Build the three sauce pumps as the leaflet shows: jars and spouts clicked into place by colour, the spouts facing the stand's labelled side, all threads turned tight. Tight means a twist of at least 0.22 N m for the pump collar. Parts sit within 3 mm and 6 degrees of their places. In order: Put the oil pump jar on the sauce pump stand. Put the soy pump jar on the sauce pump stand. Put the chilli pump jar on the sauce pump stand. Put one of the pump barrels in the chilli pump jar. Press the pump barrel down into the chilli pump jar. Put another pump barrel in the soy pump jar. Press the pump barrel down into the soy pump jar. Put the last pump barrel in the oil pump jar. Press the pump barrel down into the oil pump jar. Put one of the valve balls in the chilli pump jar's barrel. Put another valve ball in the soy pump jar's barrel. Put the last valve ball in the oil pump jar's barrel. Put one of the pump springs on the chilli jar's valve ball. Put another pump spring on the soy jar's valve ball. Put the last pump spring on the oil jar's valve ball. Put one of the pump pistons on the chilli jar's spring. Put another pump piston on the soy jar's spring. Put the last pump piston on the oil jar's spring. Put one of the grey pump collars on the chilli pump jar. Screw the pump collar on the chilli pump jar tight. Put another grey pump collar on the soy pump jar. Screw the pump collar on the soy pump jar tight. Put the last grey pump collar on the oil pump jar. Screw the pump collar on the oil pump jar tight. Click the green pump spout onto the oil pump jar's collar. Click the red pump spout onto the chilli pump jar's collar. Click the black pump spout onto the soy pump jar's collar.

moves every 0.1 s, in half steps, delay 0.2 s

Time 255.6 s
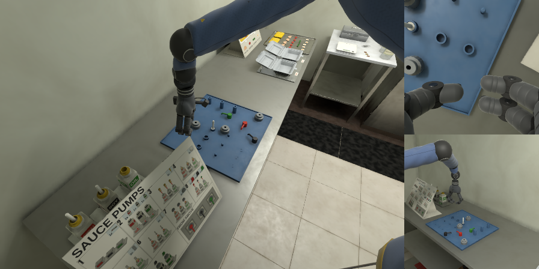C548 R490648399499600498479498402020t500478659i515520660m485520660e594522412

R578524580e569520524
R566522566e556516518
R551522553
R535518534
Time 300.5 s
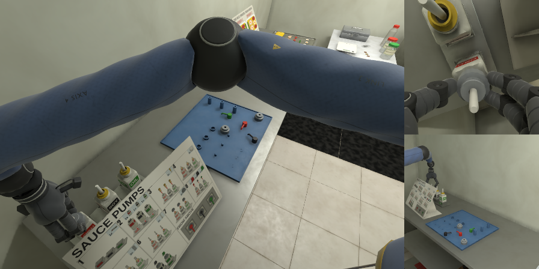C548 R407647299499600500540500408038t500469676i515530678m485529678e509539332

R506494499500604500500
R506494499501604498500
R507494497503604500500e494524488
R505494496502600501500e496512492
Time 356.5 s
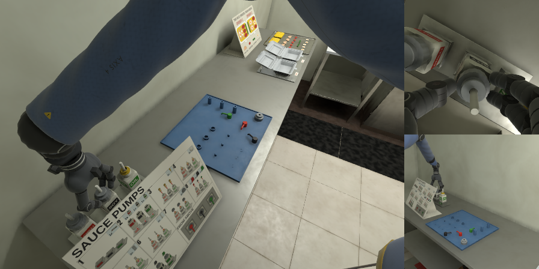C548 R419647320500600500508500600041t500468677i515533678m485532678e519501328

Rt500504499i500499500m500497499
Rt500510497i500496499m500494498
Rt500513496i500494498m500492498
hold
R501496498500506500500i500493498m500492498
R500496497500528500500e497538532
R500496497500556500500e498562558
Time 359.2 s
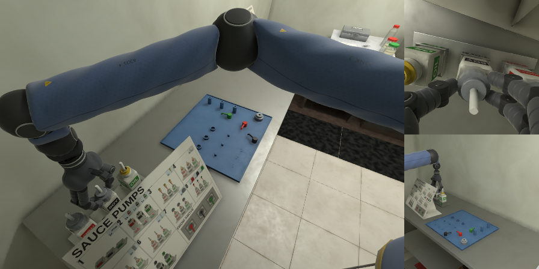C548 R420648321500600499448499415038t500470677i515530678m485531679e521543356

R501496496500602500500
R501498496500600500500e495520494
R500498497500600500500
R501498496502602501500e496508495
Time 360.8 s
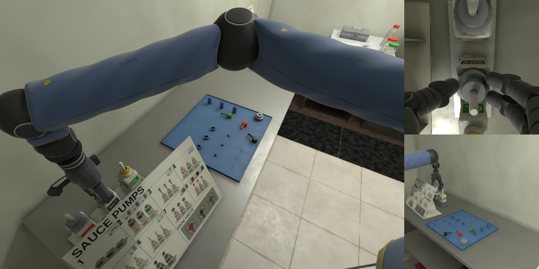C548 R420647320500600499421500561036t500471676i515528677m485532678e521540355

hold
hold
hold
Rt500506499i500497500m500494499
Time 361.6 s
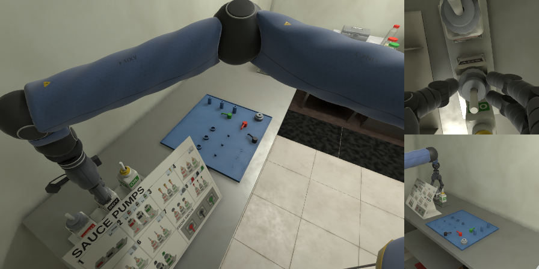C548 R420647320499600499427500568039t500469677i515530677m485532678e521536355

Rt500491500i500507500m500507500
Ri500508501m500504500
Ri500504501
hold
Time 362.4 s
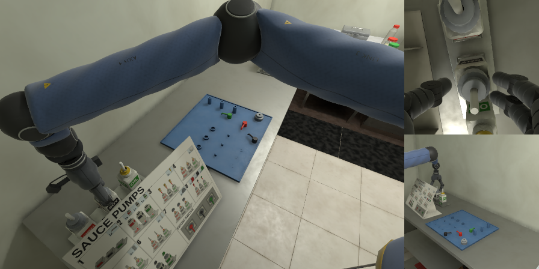C548 R420647320500600499427500569056t500460677i515539678m485538678e521535354

R501426498e501478496
R504424501e503470495
R507436505501498498500e506468495
R521454519501492498500e515476513
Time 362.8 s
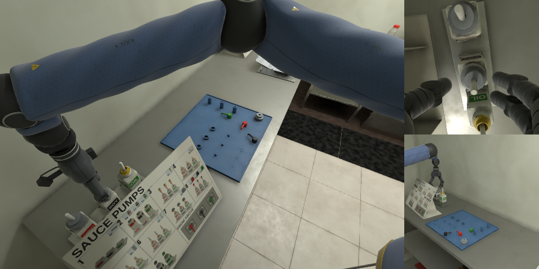C548 R420634320499600499427500568056t500460677i515539678m485538678e522528355

R540470543500484500500
R561478570500476500500
R578484584500470500500
R585488592500464497500e573480581
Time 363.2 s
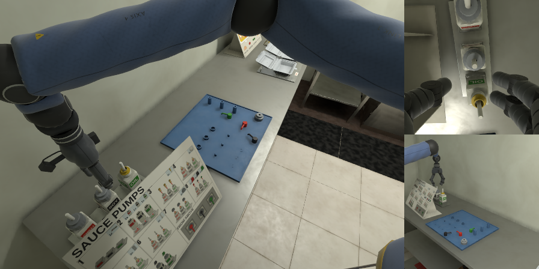C548 R428627329499600500420499560056t500460677i515539678m485538678e530523364

R586490593500458497500e576478576
R586490590500454497500e578480573
R588494590501452498500e582484571
R588498590501448498500e583486566
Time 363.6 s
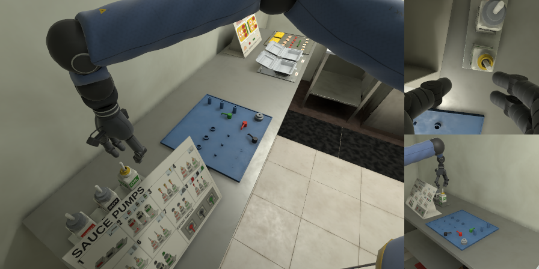C548 R445625348499600500406499535056t500460677i515539678m485538678e547518382

R592504588500446497500e585490563
R595506584500444497500e588492560
R597510581500442497500e588496555
R598514579500440497500e591498552
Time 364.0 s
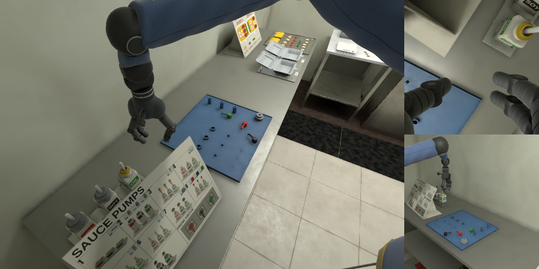C548 R464626367499600500400499496056t500460677i515539678m485538678e567514396

R599514578501440498500e593498549
R600518573500438500500e594500544
R601522572498438499500e593506541
R602524570500438497500e591510538
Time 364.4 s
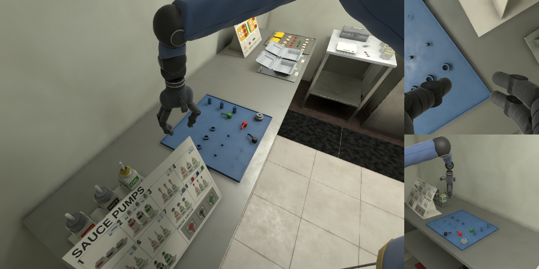C548 R485630384499600500411499454056t500460677i515539678m485538678e588513406

R602526570501436498500e592510533
R602528567501436498500e594510530
R604530564501438498500e594514527
R604528564501440498500e593518524
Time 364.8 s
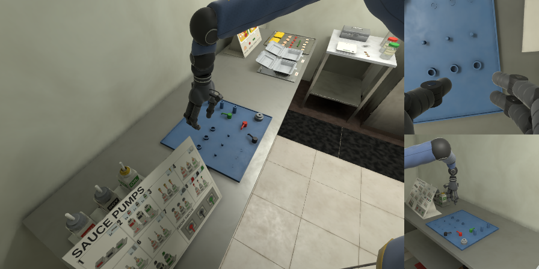C548 R506637399500600499441499419056t500460677i515539678m485538678e608514414

R606530565501440498500e595522521
R604530564500440497500e595522518
R604530564500442497500e593524514
R601530564501446498500e592528511
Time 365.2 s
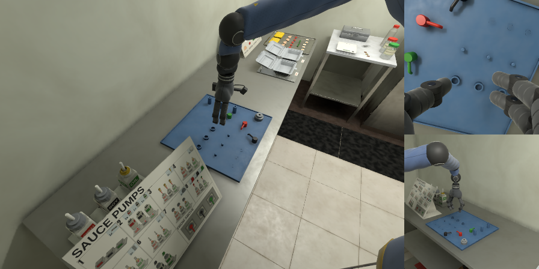C548 R528643413500600499481499402056t500460677i515539678m485538678e629518418

R601530562500450500500e596540509
R601530562500452500500e605566511
R603530563501456498500e603570507
R603530563501458498500e595566501
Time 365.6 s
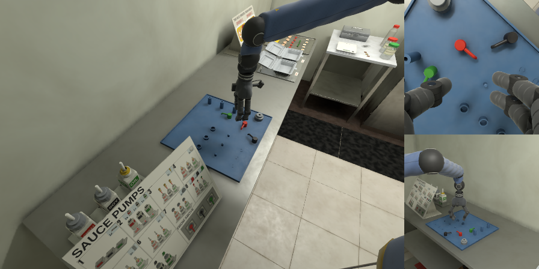C548 R549650427500600499518499402056t500460677i515539678m485538678e651526420

R598530562501462498500e588562496
R590530556501468498500e573550493
R574528545501476498500
R553524533503482500500
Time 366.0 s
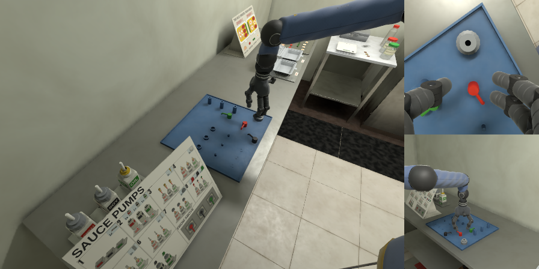C548 R570658440500600499544499410056t500460677i515539678m485538678e670539420

R533520519503488500500
R517514507
R506504502
hold
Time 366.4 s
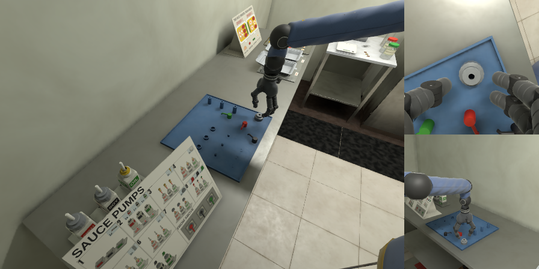C548 R578663446500600500553500415056t500460677i515539678m485538678e676542418

R501496498500500500500
hold
hold
hold
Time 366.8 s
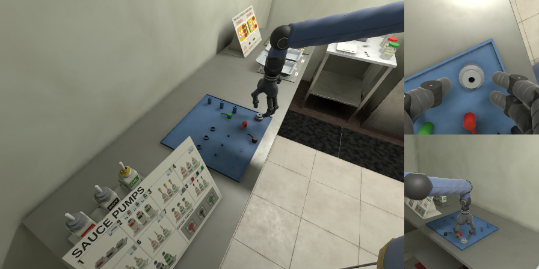C548 R578663446501600500552499415056t500460677i515539678m485538678e677542418

hold
R498496496
hold
hold
R501496498
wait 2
R498508499
R500524500e498522503
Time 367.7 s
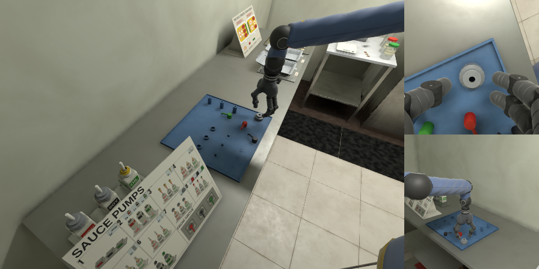C548 R578663446501600500552499415056t500460677i515539678m485538678e676542419

R500540500e499534504
R501546498500500503500e493524503
R500538497e496512502
R501522496
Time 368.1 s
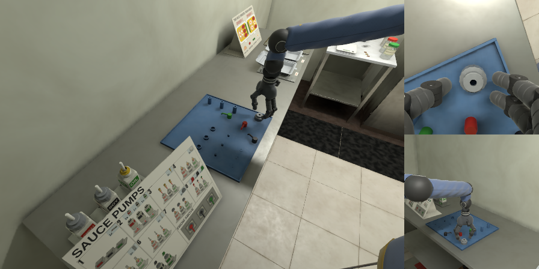C548 R578669446501600500552499415056t500460677i515539678m485538678e675546419

R501508496500500500500
hold
hold
hold
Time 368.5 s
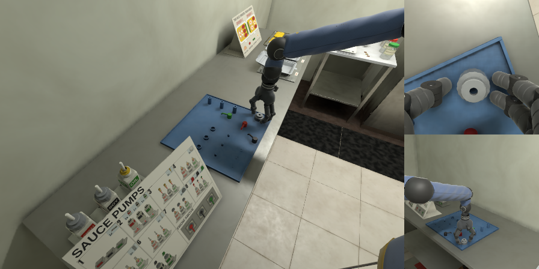C548 R578674446500600500553500415056t500460677i515539678m485538678e674547419

Rt500505500i500495500m500495500
hold
Rt500506500i500495500m500495500
Rt500506500i500495500m500495500
Rt500506500i500495500m500495500
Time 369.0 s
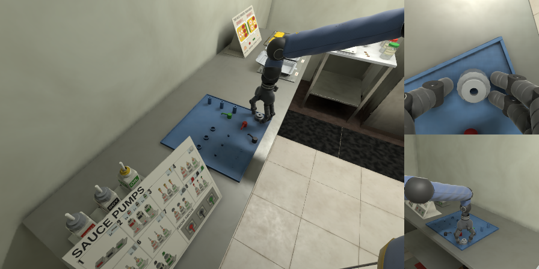C548 R578674446500600500553500415048t500464677i515535678m485534678e674547419

Rt500506500i500495500m500495500
Rt500502499i500498499m500499499
Rt500507498i500495499m500495499
Rt500512496i500492497m500492497
Rt500514496i500490498m500490498
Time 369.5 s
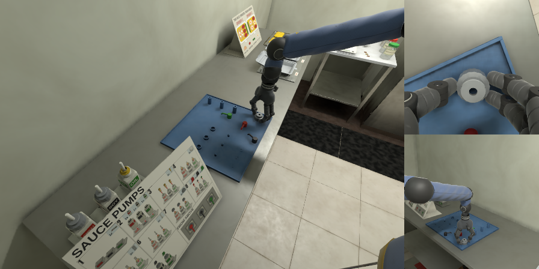C548 R578674446500600500553500415040t500468677i515531678m485531678e674547419

Ri500490497
Ri500490497
Rm500490497
hold
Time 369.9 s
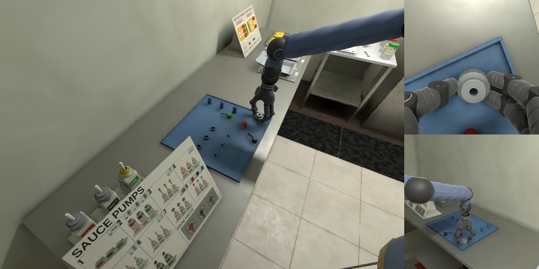C548 R578674446500600500553500415038t500470676i515530678m485530678e674547419

hold
R500480497
R495462494500496500500
R475446477500486500500
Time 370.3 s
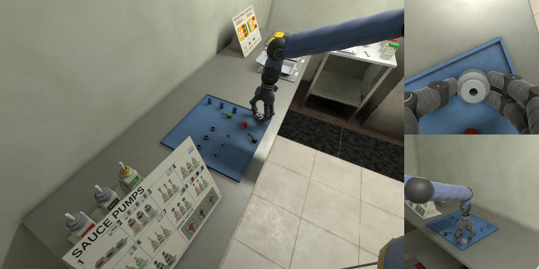C548 R578674446500600500553500415038t500470676i515530678m485530678e675547419

R450442457500476500500
R425446440500466500500e439468510
R408452432500458500500
R403458426500452500500
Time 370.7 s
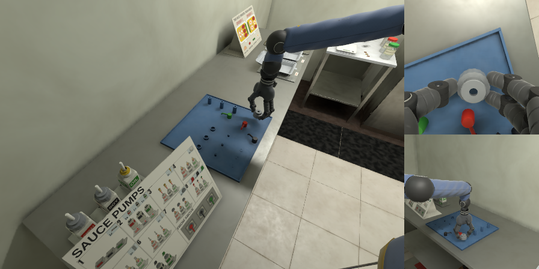C548 R571664441499600500562500422038t500470676i515530678m485530678e669543420

R402464423498450499500
R402466423498446499500e401464506
R402468423498440499500e398464502
R402468423500436500500e399468497
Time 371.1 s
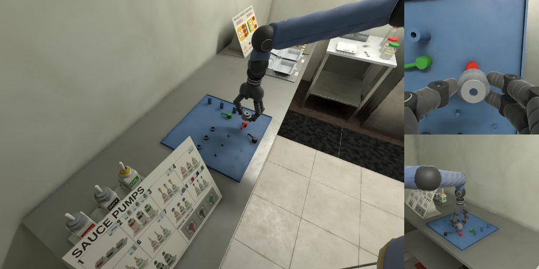C548 R550656426500600500585500448038t500470676i515530678m485530678e650535422

R402470423499436502500e398468492
R402470423499434502500e394466487
R402468423500432500500e392468483
R402468423500430500500e393470478
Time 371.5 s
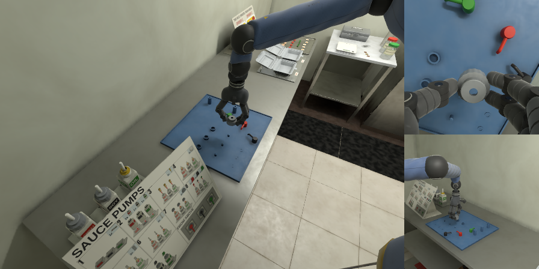C548 R530650411500600500600500491038t500470676i515530678m485530678e628527420

R402470423497428500500e392472473
R401468425497428500500e395470468
R401468425500430500500e395468462
R402468423500432500500e395472458
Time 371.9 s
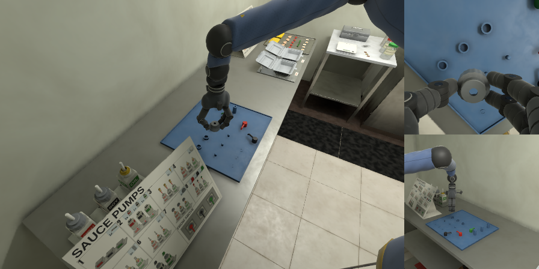C548 R509645395501600500591499542038t500470676i515530678m485530678e605520414

R402468423500432500500e396474453
R402470423499432502500e399474448
R402470423499434502500
R402470423500438500500
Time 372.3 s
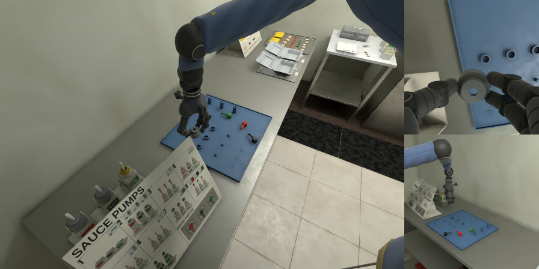C548 R488638380501600500560499580038t500470676i515530678m485530678e583513404

R402470423500440500500
R402470423500444500500
R402470423499448502500e408482422
R404474425499454502500e413482419
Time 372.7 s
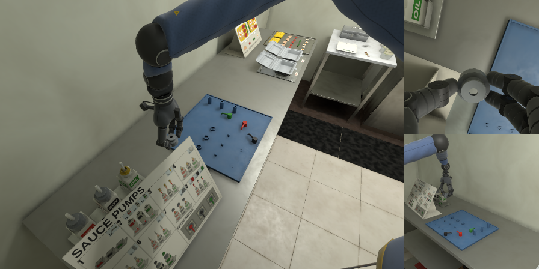C548 R467633364501600500518499598038t500470676i515530678m485530678e562508390

R410476429500460500500e419490421
R425482440502468501500
R438488449500478503500
R460496467499486502500
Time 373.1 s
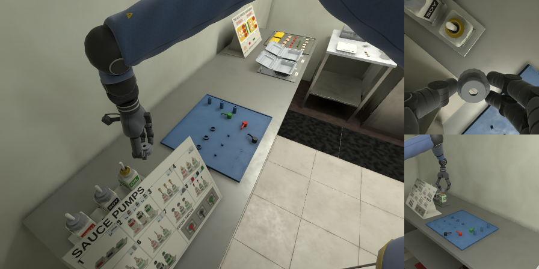C548 R447628350502600500486500599038t500470676i515530678m485530678e545504373

R476500478500492500500
R490502490
R497500493500498503500
hold
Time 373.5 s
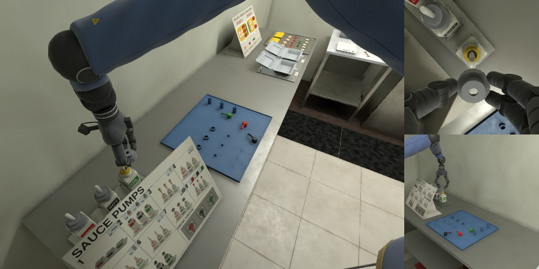C548 R440628344502600501477500597038t500470676i515530678m485530678e540505367

hold
hold
hold
hold
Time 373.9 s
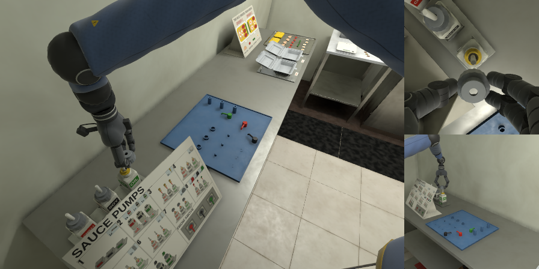C548 R439628344500600501476500597038t500470676i515530678m485530678e540505368

R502498497
hold
R502498497
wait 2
R486498492
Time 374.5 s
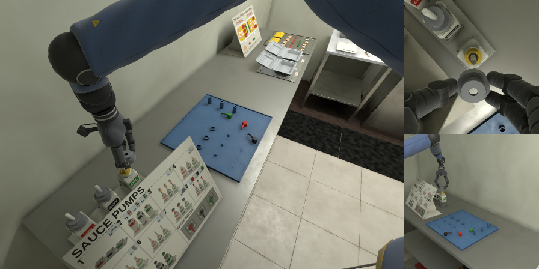C548 R440628344500600501476500597038t500470676i515530678m485530678e541505368

R471502489
R465518487
R468532490499502502500
R480540493
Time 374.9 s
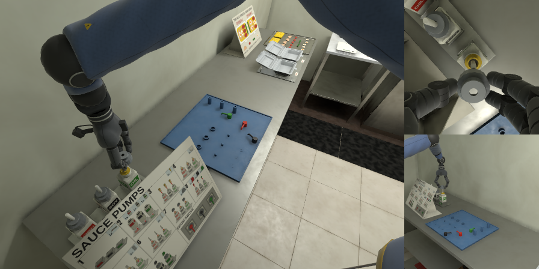C548 R435630342501600500476500597038t500470676i515530678m485530678e536507365

R494540498
R502534497
R502530497
R502526497
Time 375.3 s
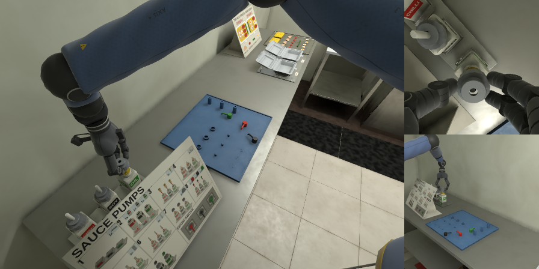C548 R432638342500600500477500597038t500470676i515530678m485530678e534513364

R501522498
R501514498
R502508497
hold
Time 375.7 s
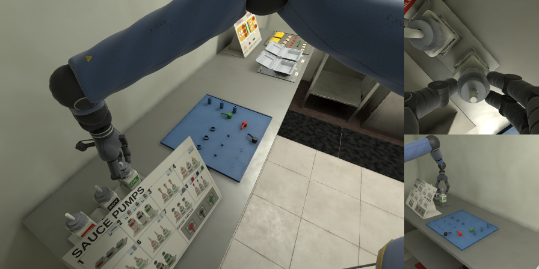C548 R432644342500600500477500597038t500470676i515530678m485530678e533516365

R502500497
R500502497
R500504497
R501504496
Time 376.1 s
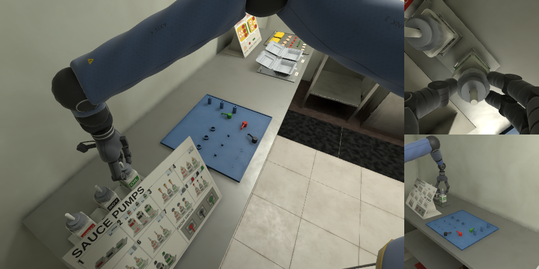C548 R432644342500600500477500597038t500470676i515530678m485530678e533517365

R502504497
hold
hold
R501498498500524500500
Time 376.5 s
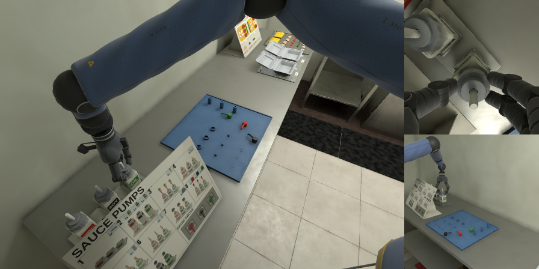C548 R432646342500600500477500597038t500470676i515530678m485530678e532517365

R501498498500554500500
R500498497502580501500
R500498497502598501500
R500498497500606500500
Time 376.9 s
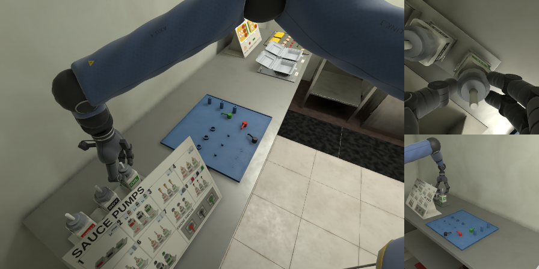C548 R432646342500600500510500599038t500470676i515530678m485530677e533521367

R498498499500606500500
R498498499500606500500
R498498499503608500500
R500498500503608500500
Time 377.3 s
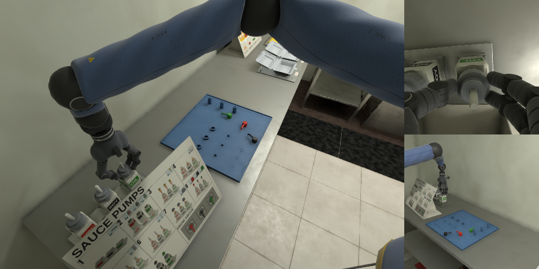C548 R431646342500600500576500565038t500470676i515530678m485530677e533529370

R500498500502606501500t500512496i500491498m500491498
R500496500502606501500e498530503
R500496500500604500500
R500496500500602500500
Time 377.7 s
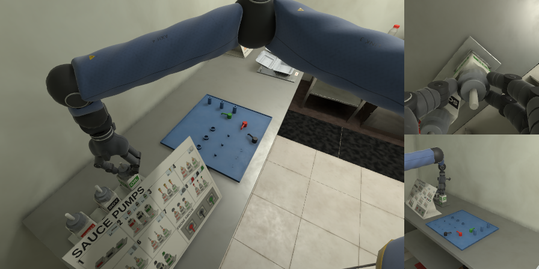C548 R431646342500600500600500493038t500470676i515530678m485530678e533536372

R502496501502602501500
R503496500502602501500
R503496500502602501500
R503496500500600500500e493522495
